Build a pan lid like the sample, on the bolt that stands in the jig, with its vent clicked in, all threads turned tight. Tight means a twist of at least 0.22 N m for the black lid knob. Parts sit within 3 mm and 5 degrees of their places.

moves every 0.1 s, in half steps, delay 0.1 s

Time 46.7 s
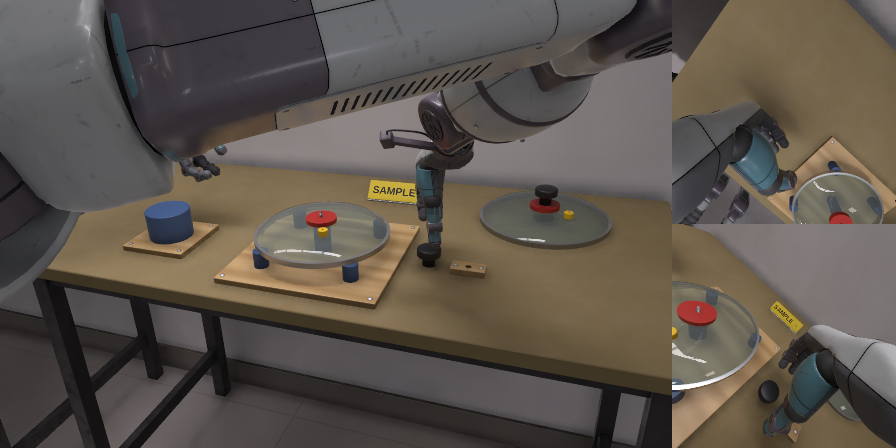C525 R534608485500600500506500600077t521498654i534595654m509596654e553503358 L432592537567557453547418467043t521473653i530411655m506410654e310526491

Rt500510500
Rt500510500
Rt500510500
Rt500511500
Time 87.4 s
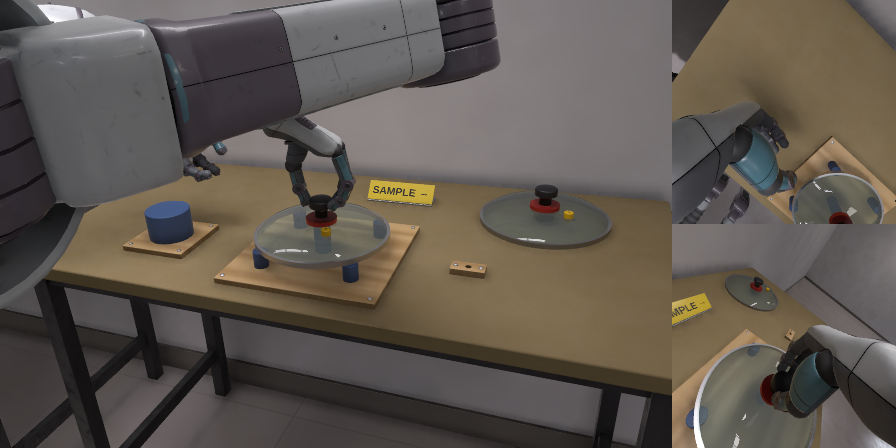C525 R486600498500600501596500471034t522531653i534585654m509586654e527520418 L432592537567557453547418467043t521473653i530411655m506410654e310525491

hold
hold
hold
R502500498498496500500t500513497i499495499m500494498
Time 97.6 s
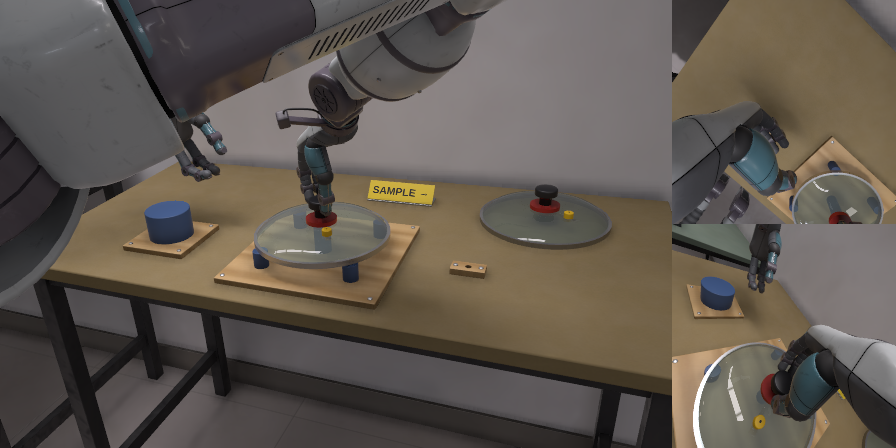C525 R486601497501600500459500591043t521526653i533590654m509590654e542490386 L432592537567557453547418467043t521473653i530411655m506410654e310525491

R502500502500462502500
R502500500500462502500
R502500500500462500500
R500500500500460500500
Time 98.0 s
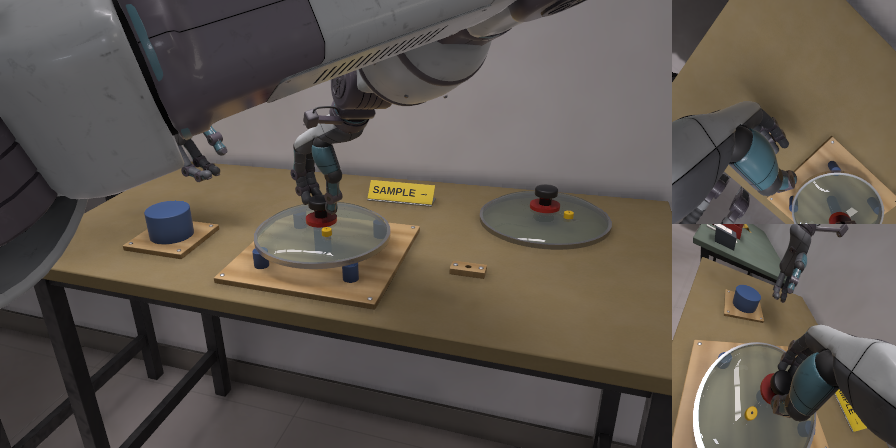C525 R486601498501600500438500578043t521526653i533590654m509590654e545501384 L432592537567557453547418467043t521473653i530411655m506410654e310525491

R498500500500450500500
R500500500500440502500
R500502502500434502500
R500502502500438500500
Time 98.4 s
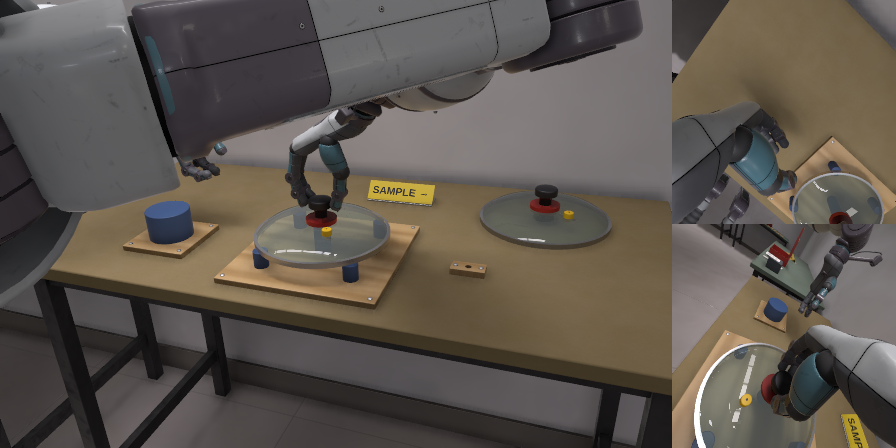C525 R486600498500600501411499546043t521526653i533590654m509590654e546513387 L432592537567557453547418467043t521473653i530411655m506410654e310525491

R500502500498446500500
R498500500498466500500
hold
hold
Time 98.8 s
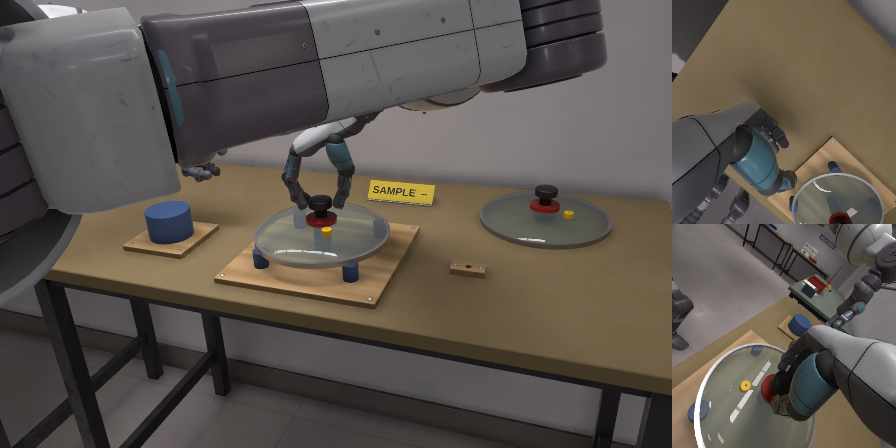C525 R486600498499600500402499521043t521526653i533590654m509590654e543517393 L432592537567557453547418467043t521473653i530411655m506410654e310525491

hold
R500500500500504498500i500499500m500499500
R500500502500506498500t500504500i500496500m500496500
R500500500500508500500m500495500
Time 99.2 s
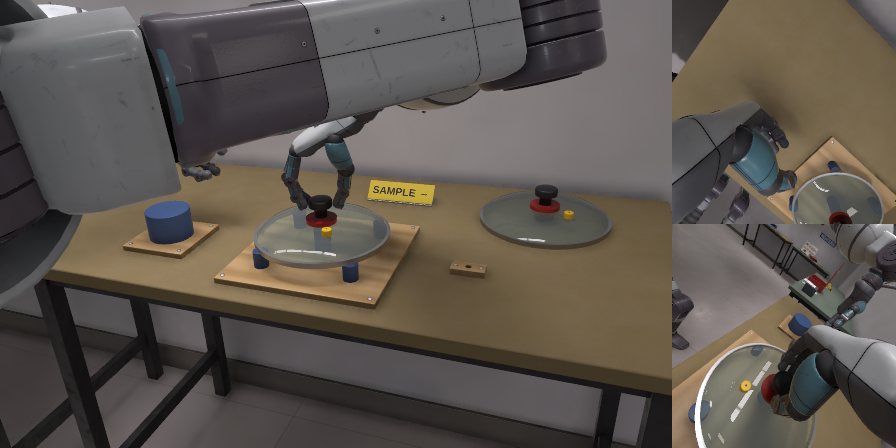C525 R486600498500600500403500523042t522526653i533588654m509588654e543516393 L432592537567557453547418467043t521473653i530411655m506410654e310525491

R500500500500510500500i500496500m500495500
R502500500500516500500t500498500i500499500m500501500
R502500500500528500500t501505500i500498500m500497499
R502500500500546500500t501512498i499495499m499494498
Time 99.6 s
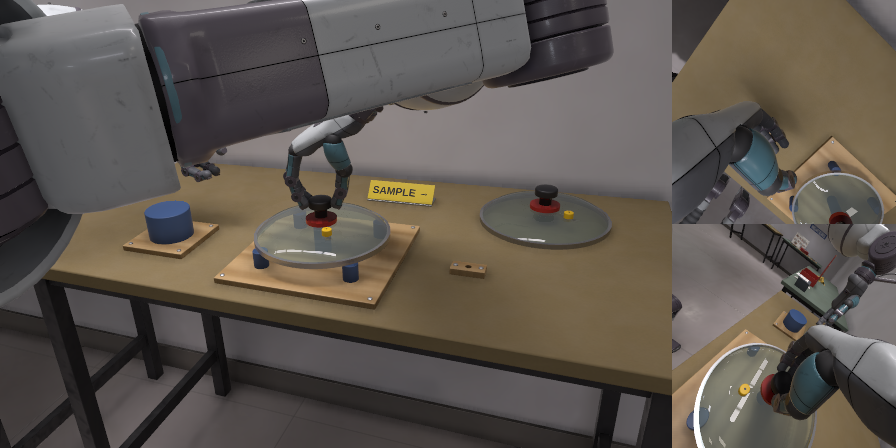C525 R486600498500600500407500536038t521528653i534586655m509587655e545514390 L432592537567557453547418467043t521473653i530411655m506410654e310525491

R502500500502562500500t501517496i499492498m499491497
R502500500502566500500t501515497
R502498500502556500500t501516497i499490498m500491498
R500498502500544500500t501515497
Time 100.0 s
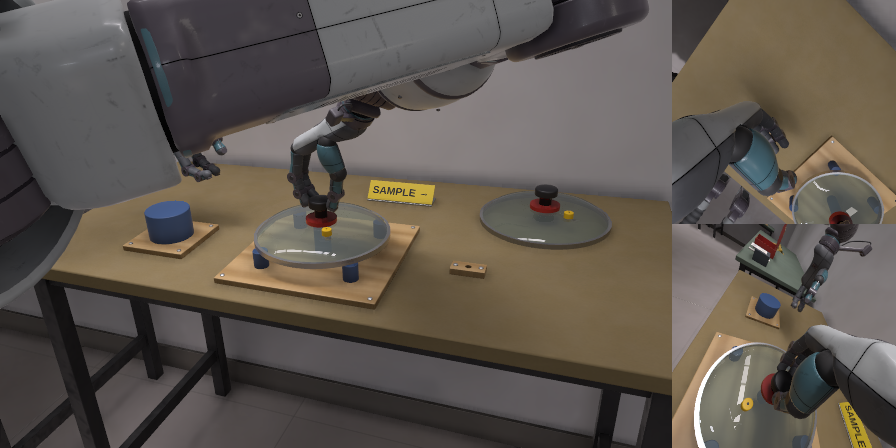C525 R486600498500600500431500572034t522531653i534586654m509586654e546504384 L432592537567557453547418467043t521473653i530411655m506410654e310525491

R500500502500536500500
R500500502502534498500t501514497i499492498
R500500500502534498500t500512498i499494499m500494498
R500500500500534500500t500513497i499493498m500493497
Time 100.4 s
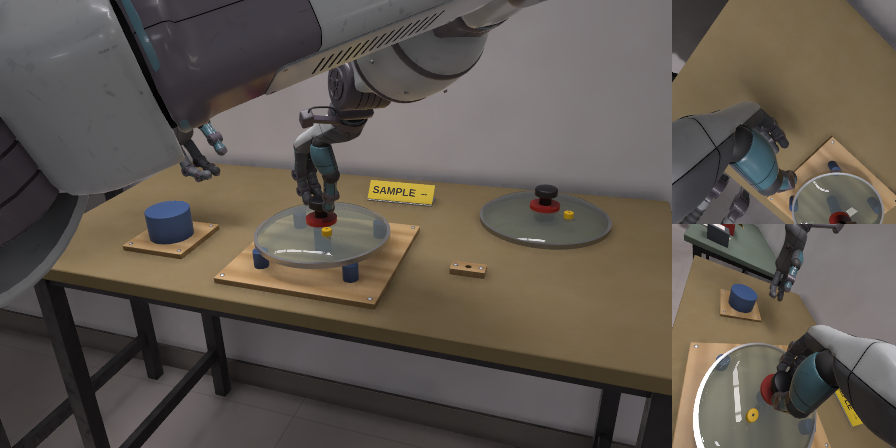C525 R486600498500600500453500588034t522530653i534585655m509585655e542491386 L432592537567557453547418467043t521473653i530411655m506410654e310525491

R500500500500534500500t500511498i499494499m500494498e471442520
R500500500500536500500e491482506
R502500500500536500500e512522490
R502500500500536500500t501512497e523548483
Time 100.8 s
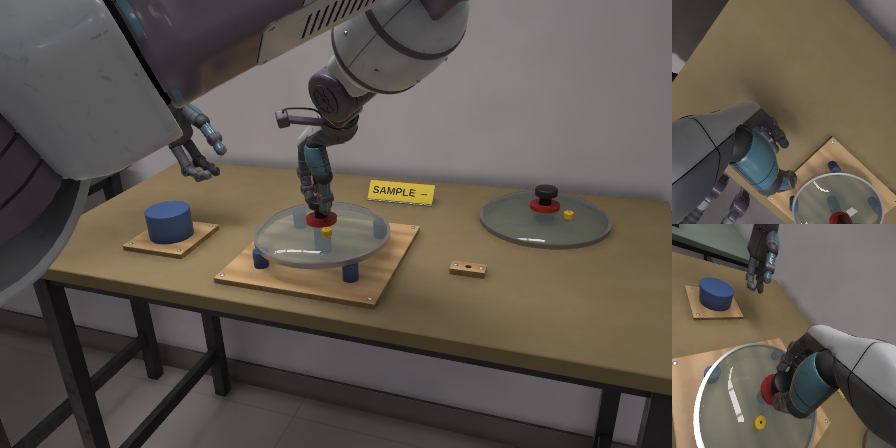C525 R486600498500600500477500597035t521530653i534585655m509585655e540486387 L432592537567557453547418467043t521473653i530411655m506410654e310525491

R502500500500536500500t502514497i499493498m499493498e525558483
R502500502500536500500t502516496i499492498m499492497e522552486
R502500500500546500500m499491497e519562492
R502500500500566498500t501514497m500493498e509560513
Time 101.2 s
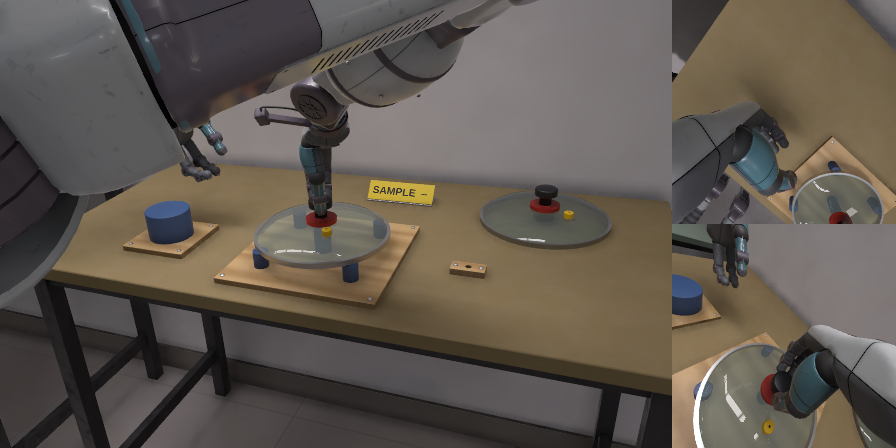C525 R486600498500600499506501600034t522530653i534585655m509585654e544498385 L432592537567557453547418467043t521473653i530411655m506410654e310525491

R502500500500584498500t500512497i498494498m500494498
R500502500500598498500t500514497i498493498m500493498e472514568
R500502502500606498500t500516496i498492498
R500500500500608498500t500517496
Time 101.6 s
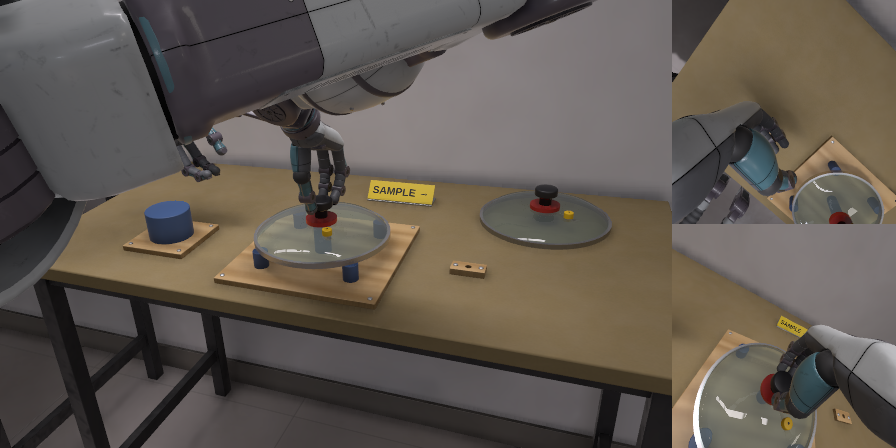C525 R486600498499600500569501573034t522530653i534585654m509585654e540504397 L432592537567557453547418467043t521473653i530411655m506410654e311525491

R500502500498608498500i499492498
R500502500497610496500e442516590
R500502500495606497500e448540579
R500502500496586499500e471574550
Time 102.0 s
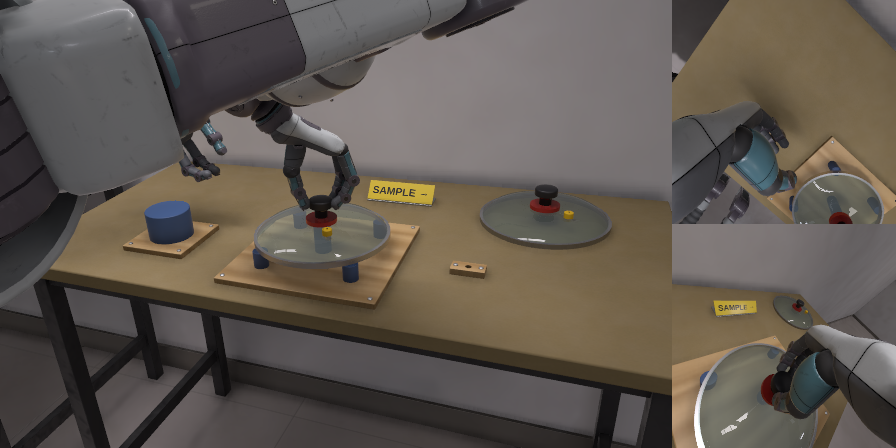C525 R486600498499600501600501501034t521530653i534585654m509585654e528508415 L432592537567557453547418467043t521473653i530411655m506410654e311525491

R502502498498562498500e487594527
R503502495498534498500e496568511
R502502498
hold
